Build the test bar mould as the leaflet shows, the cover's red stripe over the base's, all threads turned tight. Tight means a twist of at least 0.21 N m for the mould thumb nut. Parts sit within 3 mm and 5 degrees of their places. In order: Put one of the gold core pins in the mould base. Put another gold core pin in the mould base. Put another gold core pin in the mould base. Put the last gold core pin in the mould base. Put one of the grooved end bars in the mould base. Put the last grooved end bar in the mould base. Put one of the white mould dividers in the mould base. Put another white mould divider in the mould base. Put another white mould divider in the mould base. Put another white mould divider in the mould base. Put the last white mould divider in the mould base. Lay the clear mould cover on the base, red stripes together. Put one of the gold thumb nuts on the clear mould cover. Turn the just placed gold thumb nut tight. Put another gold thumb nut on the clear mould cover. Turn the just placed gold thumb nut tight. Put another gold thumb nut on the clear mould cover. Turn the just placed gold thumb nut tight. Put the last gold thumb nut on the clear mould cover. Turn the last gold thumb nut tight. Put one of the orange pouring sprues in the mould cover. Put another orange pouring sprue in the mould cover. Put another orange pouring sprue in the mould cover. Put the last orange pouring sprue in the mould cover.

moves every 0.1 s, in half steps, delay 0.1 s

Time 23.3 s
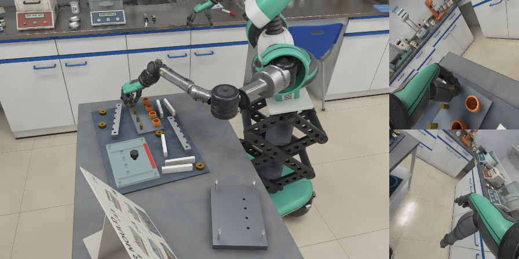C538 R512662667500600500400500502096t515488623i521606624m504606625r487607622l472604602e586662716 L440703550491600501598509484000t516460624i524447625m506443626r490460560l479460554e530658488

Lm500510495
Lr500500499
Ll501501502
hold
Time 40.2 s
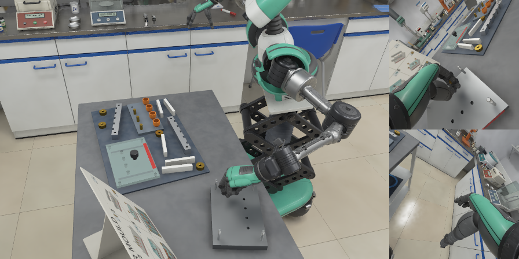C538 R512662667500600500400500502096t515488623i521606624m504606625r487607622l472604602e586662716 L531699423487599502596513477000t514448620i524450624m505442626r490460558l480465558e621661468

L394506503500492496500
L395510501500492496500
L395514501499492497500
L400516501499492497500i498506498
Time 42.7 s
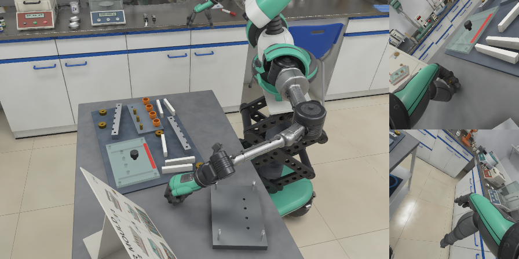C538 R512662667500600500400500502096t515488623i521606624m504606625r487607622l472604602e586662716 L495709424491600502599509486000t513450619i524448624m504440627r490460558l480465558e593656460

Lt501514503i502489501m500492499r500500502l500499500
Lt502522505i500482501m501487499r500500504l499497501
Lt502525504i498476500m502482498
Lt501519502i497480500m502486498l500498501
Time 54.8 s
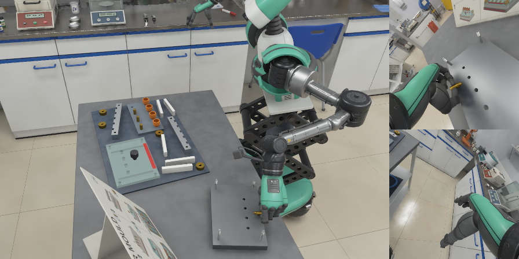C538 R512662667500600500400500502096t515488623i521606624m504606625r487607622l472604602e586662716 L558708408499600501501499600001t518466606i519443608m507456564r490457557l478458552e633654475

hold
hold
L500500500500498500500t500497499i500504498
L503504499497498501500
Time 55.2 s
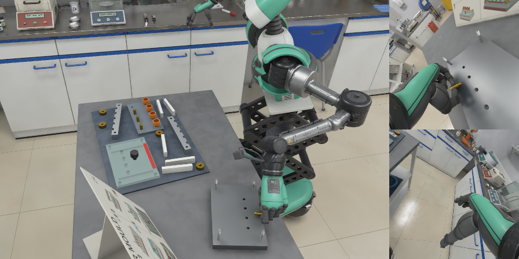C538 R512662667500600500400500502096t515488623i521606624m504606625r487607622l472604602e586662716 L558708408499600501501499600001t518466606i519443608m507456564r490457557l478458552e633654475

L503506499
L502506501
L500504500
hold
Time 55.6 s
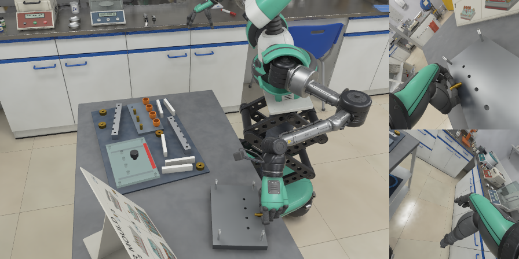C538 R513662667500600500400500502096t515488623i521606624m504606625r487607622l472604602e586662716 L558709408499600499501501600001t517466606i519443608m507456564r490457557l478458552e633654476

hold
Lt500498499i500502499
Lt500499500i500500501
Lt500501500i500499500
Lt500502500i500498500
Lt500503500i500498500
Lt500503500i499497500
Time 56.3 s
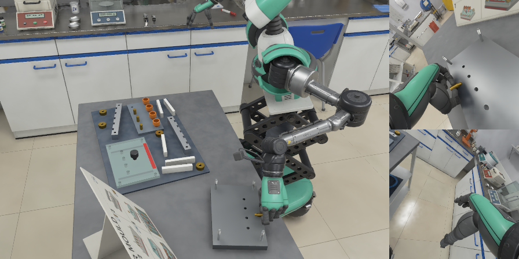C538 R512662667500600500400500502096t515488623i521606624m504606625r487607622l472604602e586662716 L558709408499600499501501600004t517467606i519442607m507456564r490457557l478458552e633654476

Lt500506500i499492500m500501504r500501502l500501501
Li499491500m500500506r500500504l501503503
Lt500503500i499493500m500500506r500502506l501502504
Li499496500m500500505r500500504
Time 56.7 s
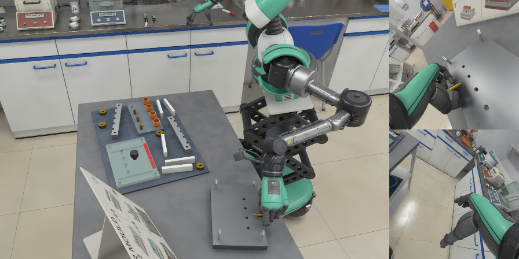C538 R512662667500600500400500502096t515488623i521606624m504606625r487607622l472604602e586662716 L558709408499600499501501600013t517473606i518434607m507456569r490458560l479461554e633654476

Li500499500m500500504r500501505l500500505
Lt500497499i500504499m500500501r500501502l500500502
Lt500496499i501505499m500500497r500500498l500499499
hold
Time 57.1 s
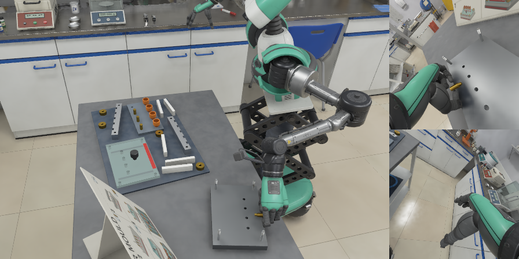C538 R512662667500600500400500502096t515488623i521606624m504606625r487607622l472604602e586662716 L558709408499600499501501600013t517473606i517433607m507456573r490459565l479461559e633654476

Lt500498500i500502500m500500497r500500497l501499498
L500496500t500502501i500499501m500500504r500501503l500501503
L500486500t500502501
L500474500r500500502
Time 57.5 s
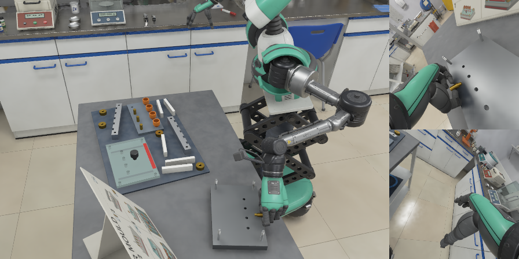C538 R512662667500600500400500502096t515488623i521606624m504606625r487607622l472604602e586662716 L558709408499600499501501600009t517471606i518436607m507457572r490460564l479461558e633654476

L500464500r500500501
L502458501
L502454501
L500456500
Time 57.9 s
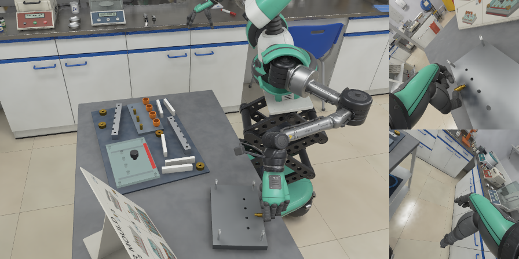C538 R512662667500600500400500502096t515488623i521606624m504606625r487607622l472604602e586662716 L558702408499600499501501600011t517471606i518435607m507456574r490460566l478461559e634652476

L500472500
L500490500
hold
hold
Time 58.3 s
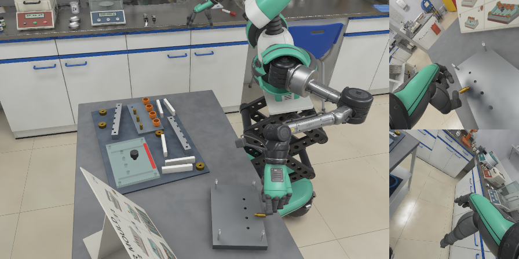C538 R512662667500600500400500502096t515488623i521606624m504606625r487607622l472604602e586662716 L558697408499600499501501600011t517471606i518435607m507456574r490460566l478461559e634651476

Lt500501502i499498503
Lt501507509i498490511
Lt501520517i497476517
Lt500531515i498468513
Lt499529507i500476504
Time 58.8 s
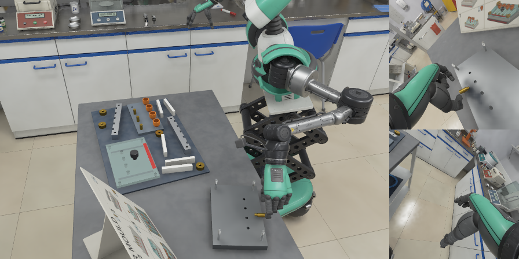C538 R512662667500600500400500502096t515488623i521606624m504606625r487607622l472604602e586662716 L558697408499600499501501600045t518492624i514409626m507456574r490460566l478461559e634651476

Lt498519500i501489499
Lt498509498i501495498
Lt498504499
Li500494498
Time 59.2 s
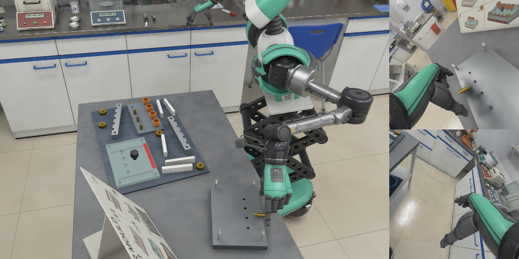C538 R512662667500600500400500502096t515488623i521606624m504606625r487607622l472604602e586662716 L558697408499600499501501600068t516511623i516399625m507456574r490460566l478461559e634651476

hold
hold
hold
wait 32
L500468500e497504497
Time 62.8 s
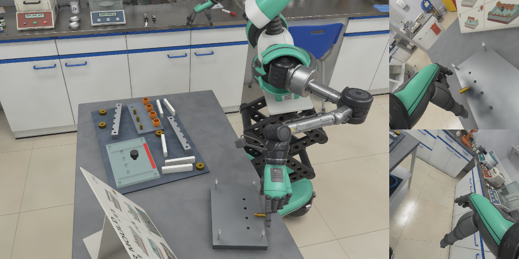C538 R512662667500600500400500502096t515488623i521606624m504606625r487607622l472604602e586662716 L558697408499600499501501600071t515512623i516397625m507456574r490460566l478461559e634651476

L500438500
L500422500
L500426500
L499424502
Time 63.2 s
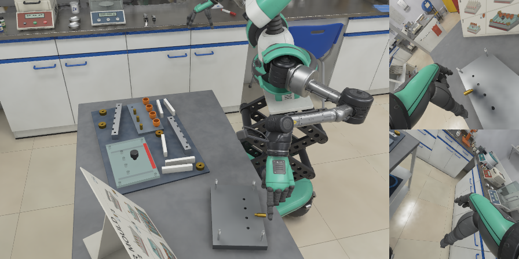C538 R513662667500600500400500502096t515488623i521606624m504606625r487607622l472604602e586662716 L558685408499600499501501600070t515512623i516397625m507456574r490460566l478461559e633650475

L500424500
L502424501
L500428500e481492488
L500454500
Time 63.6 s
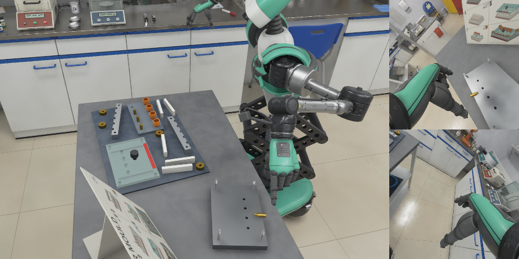C538 R512662667500600500400500502096t515488623i521606624m504606625r487607622l472604602e586662716 L558672408499600499501501600070t515512623i516397625m507456574r490460566l478461559e631648474

L500482500
hold
hold
hold
